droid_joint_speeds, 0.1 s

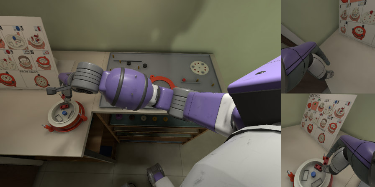R joints 51 12 -50 106 14 -69 65, 485 99 97, 1 50 -87, 100 3 3, 15, tips 16 26 124, 15 66 125, 7 44 64, -10 43 56. L joints 92 67 -84 108 41 -80 93, 511 364 134, 0 0 -100, -71 -71 0, 9, tips 15 -29 124, 15 -64 125, 7 -43 74, -10 -40 66. Torso joints 463. Base. Head -29 60. Camera 130 -33 533, 44 -25 -86, -49 -87 0

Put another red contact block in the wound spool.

[0.16, -0.18, -0.27, -0.30, 0.48, 0.32, -0.55, 1.00, 0.000, 0.000, 0.000, 0.000, 0.000, 0.000, 0.000, 0.000, 0.000, 0.000, 0.000, 0.000, 0.00, 0.00, 0.00, 0.00, 0.00, 0.00, 0.00, 0.91, 0.000, 0.000, 0.000, 0.000, 0.000, 0.000, 0.000, 0.000, 0.000, 0.000, 0.000, 0.000, 0.001, 0.000, 0.000, 0.00, 0.00, 0.00]
